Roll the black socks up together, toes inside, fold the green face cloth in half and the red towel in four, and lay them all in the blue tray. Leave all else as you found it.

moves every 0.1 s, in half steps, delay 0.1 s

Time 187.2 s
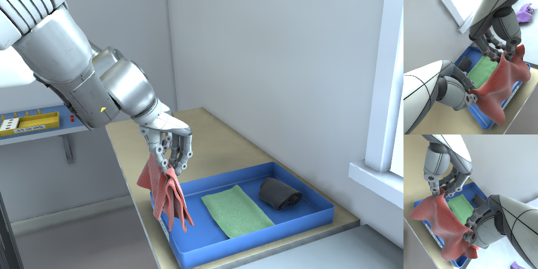C522 R477591425493600494573509568003t517540634i525560635m508559637r489552632e455494335 L466591454491600500400491499002t518453634i525434635m506435635r489439631e427559539

R500550504492500510500t503529487e531534524 L501552503499500513500t503475488
R510554506490500509500t503529487 L508556506499500513500t503475488
R521552511490500509500t503529487 L521552511499500513500t503475488e498500504
R531546515493500508500t503529487 L531548515499500513500t503475488e505492504
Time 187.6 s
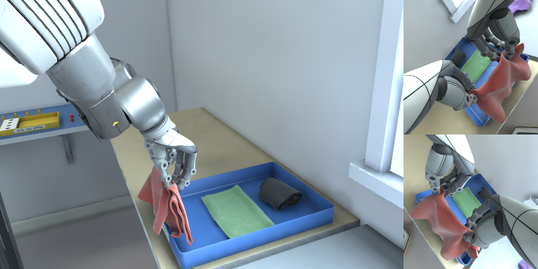C522 R478602426486598488572519567003t517540634i525560635m508559637r489552632e460501339 L467602455482598500402482499002t518453634i525434635m506435635r489439631e424562539

R538542518493500506500t503529487 L539544520500500511500t503475488
R542540519493500506500t503529487 L544542520499500508500t503475488
R544538518494500504500t503529487 L546540521500500506500t503475488
R544540518495500502500t503529487 L544542520500500504500t503475488
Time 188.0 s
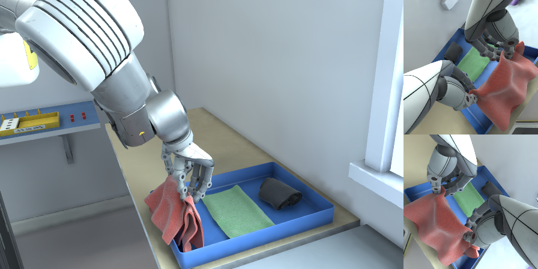C522 R487612430481597483571526566003t517540634i525560635m508559637r489552632e468508347 L476612458474596500404474499002t518453634i525434635m506435635r489439631e425560539

R543542517497500503500t503529487 L542542519500500504500t503475488
R541542517497500503500t503529487 L542544519498500504500t503475488
R541542517t503529487 L542546519499500502500t503475488
R538546518497500501500t503529487 L539546520499500502500t503475488
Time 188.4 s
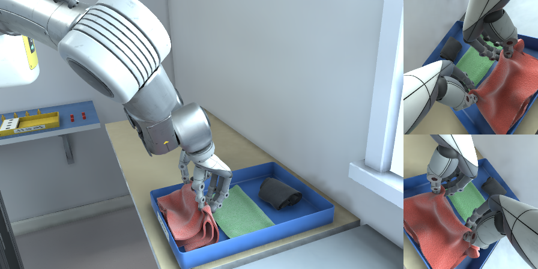C522 R497622433478595480570530565003t517540634i525560635m508559637r489552632e474514355 L485622462470595500405470499002t518453634i525434635m506435635r489439631e426559537

R533544514t503529487 L534544518t503475488
R530542512t503529487e518526535 L531544515t503475488e513488484
R522532509t503529487 L523534512t503475488e518482488
R514522508t503529487 L515522511t503475488e516484492
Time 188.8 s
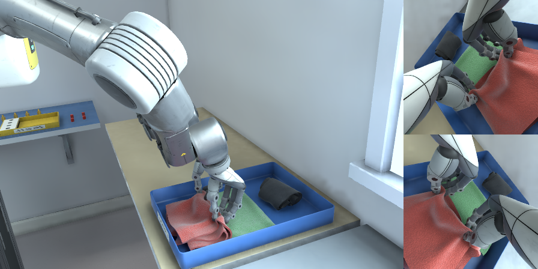C522 R504632437477595479569531565003t517540634i525560635m508559637r489552632e478520363 L493632465468595500405468499002t518453634i525434635m506435635r489439631e428558533

R506512502t503529487 L508512507t503475488e511490494
Rt503529488 Lt503475488
Rt503529488 Lt503475488
R498498499t503529487 Lt503475488
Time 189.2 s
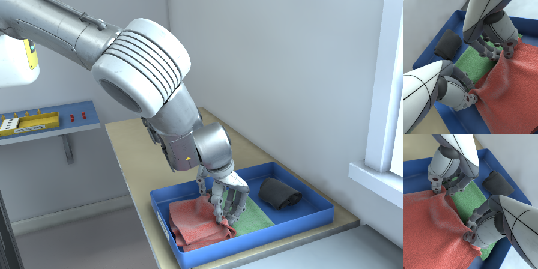C522 R506634437477595479570531565003t517540634i525560635m508559637r489552632e479522365 L495634466469595499405469499002t518453634i525434635m506435635r489439631e430556533

Rt503529487 Lt503475488
Rt503528488m498487494 Lt503476488i498514495m500507497
Rt502518493i499493497m499495496r499507501 Lt501487493i499508497m500502498r500496501
Rt499499498i500507500m500508498r500515501 Lt498507499i499497500m500495500r500489501e512488498
R498498499t498487500i500515501m500513498r500519500 Lt497519501i500491501m500490501r500489500
Rt497484500i500515500m500515498r500519500 Lt497520501i500490501m500490501r500490499
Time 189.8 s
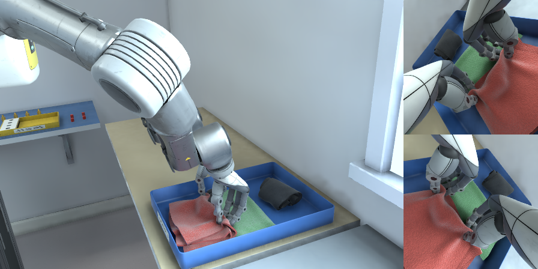C522 R506634437477595479570531565006t517540634i525562635m507562637r488558632e479522365 L495634466469595499405469499006t518456633i525434634m506433635r489434632e431555533

Rt498485501m499511500r500510499 Lt497518500
Rt499495500i500503500m500505500r500505499 Lt499507500i500496500m500498500r500497500
Lt500501500
Rt500502500i500499500m500499500 Lt500498500i500498500
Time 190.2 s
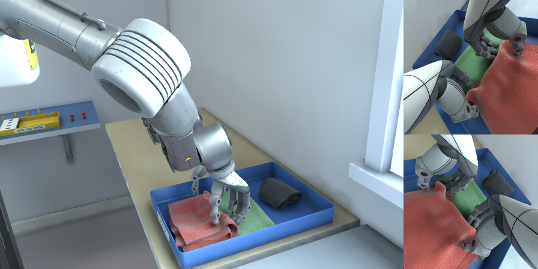C522 R506634437477595479570531565037t514524634i525577635m506577635r489575631e479522365 L495634466469595499405469499036t514477634i525425635m506424636r489424631e431555534

Lt500498500
R499496502 L499496502e510488497
R501492503 L501492503t500497500i500501500m500502499r500503500e512486498
R502486501501502498500 L500486504501500498500t500492499i500504500m500503499r500505500e507490503
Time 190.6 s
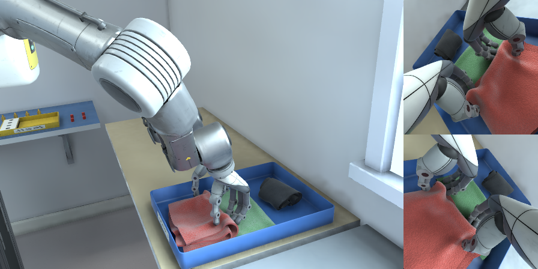C522 R506634437477595479570531565034t514526634i525576635m506576635r489576631e479522365 L495634466469595500405469499035t514475634i525423635m506424636r489424631e432554534

R503472497505502493500 L499472508501498492500t501490498i500506499m500504499e503494519
R503456493508502490500 L498456516499498487500t500492498r500504500
R507440483512504487500 L489440532501496483500t499506501i500497501m500498501r500496500
R510430471512506486500 L480430548501494481500
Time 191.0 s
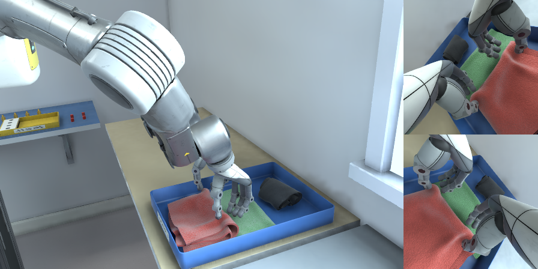C522 R508627436482597484572524565034t514526634i525576635m506576635r489576631e477520361 L496627468476597499403476498021t516465632i525429634m506428635r489429631e432552539

R509430458512506486500 L471430561501494483500r500495500
R507434451510506487500 L462434571502494486500i500499500
R508438449509506489500 L460438577502494486500
R510438450509506489500 L460440577501494487500
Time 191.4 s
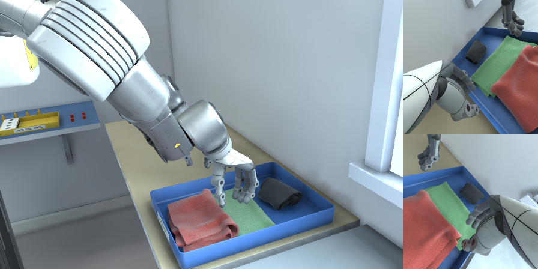C522 R511612427492599493577511563034t514526634i525576635m506576635r489576631e469511348 L490612482490599499401489493033t515474634i525424636m506425636r489424631e428551557

R509442452508506490500 L462444571503496488500
R507450457507506492500 L465450564502496490500
R504464469507504494500 L475464546500496494500
R502476479504502495500 L483478530502498496500
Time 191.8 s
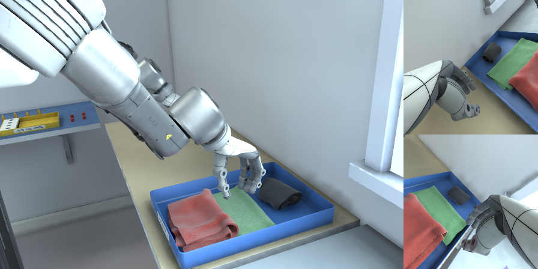C522 R514601418499600499580502560034t514526634i525576635m506576635r489576631e460502339 L483601496499600499401499489033t515474634i525424636m506425636r489424631e419550573

L491490516
R499496497
hold
hold
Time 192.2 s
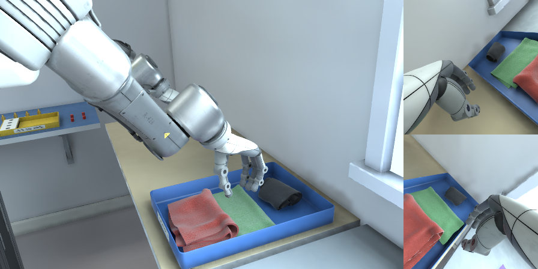C522 R514599416500600500580500560034t514526634i525576635m506576635r489576631e458499337 L482599499500600500401500489033t515474634i525424636m506425636r489424631e417549576

hold
hold
hold
hold
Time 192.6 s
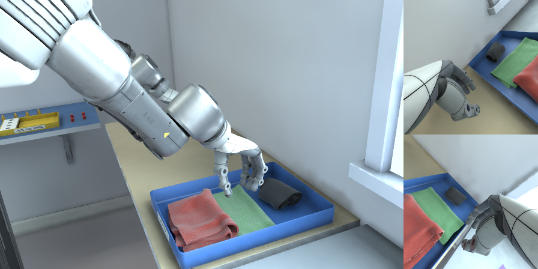C522 R514599416500600500580500560034t514526634i525576635m506576635r489576631e458499337 L482599499500600500401500489033t515474634i525424636m506425636r489424631e417549576

hold
hold
hold
hold
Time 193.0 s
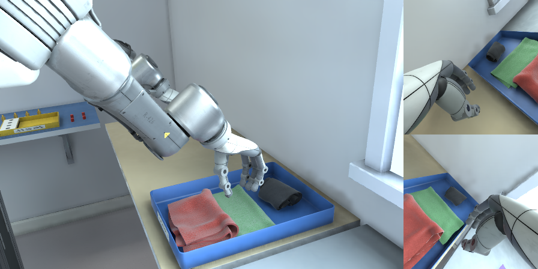C522 R514599416500600500580500560034t514526634i525576635m506576635r489576631e458499337 L482599499500600500401500489033t515474634i525424636m506425636r489424631e417549576

done
